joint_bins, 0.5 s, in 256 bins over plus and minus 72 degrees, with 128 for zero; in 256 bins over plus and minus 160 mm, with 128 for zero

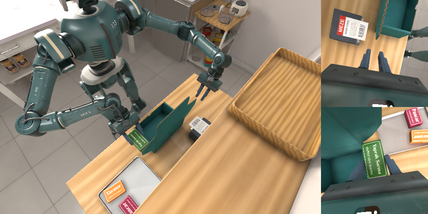R joints 68 49 -76 117 42 -81 69, 515 -188 135, 58 -2 -81, -3 -100 0, 58. L joints 81 33 -72 58 100 -87 -67, 598 190 173, -1 -44 -90, -100 1 1, 23. Torso joints 451. Base. Camera 769 -320 837, -35 40 -85, 72 69 3

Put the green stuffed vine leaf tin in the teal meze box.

133 95 123 110 124 118 136 126 128 128 128 128 128 128 128 52 127 128 128 128
